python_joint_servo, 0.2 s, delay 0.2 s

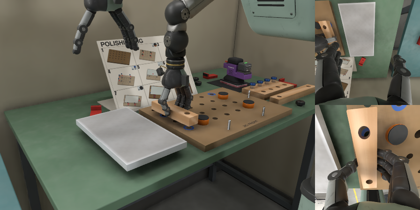R joints 90 -9 -120 89 -60 1 -91, 408 95 63, 0 0 -100, 16 -99 0, 37, tips 0 -28 144, 23 26 147, 0 27 146, -23 27 146. L joints 137 67 -128 134 -83 17 62, 377 334 300, 0 0 -100, -1 100 0, 126, tips 0 76 145, 23 -74 147, 0 -74 147, -23 -74 147. Torso joints 874. Base. Camera -298 571 405, 81 -47 -36, -50 -86 0
right.servo_j([1.576, -0.161, -2.098, 1.556, -1.041, 0.009, -1.588])
right.gripper.move(0.037)
right.move_thumb(0.000, -0.028, 0.144)
right.move_index(0.023, 0.026, 0.147)
right.move_middle(0.000, 0.027, 0.146)
right.move_ring(-0.023, 0.027, 0.146)
left.servo_j([2.399, 1.165, -2.239, 2.333, -1.451, 0.294, 1.084])
left.gripper.move(0.126)
left.move_thumb(0.000, 0.076, 0.145)
left.move_index(0.023, -0.074, 0.147)
left.move_middle(0.000, -0.074, 0.147)
left.move_ring(-0.023, -0.074, 0.147)
torso.move(0.874)
base.move(0.000, 0.000, 0.000)

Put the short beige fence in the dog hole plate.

right.servo_j([1.578, -0.152, -2.098, 1.562, -1.038, 0.008, -1.591])
right.gripper.move(0.022)
right.move_thumb(0.000, -0.001, 0.135)
right.move_index(0.023, 0.009, 0.142)
right.move_middle(0.000, 0.011, 0.142)
right.move_ring(-0.023, 0.010, 0.142)
left.servo_j([2.395, 1.154, -2.236, 2.333, -1.446, 0.297, 1.093])
base.move(-0.015, 0.016, -0.048)
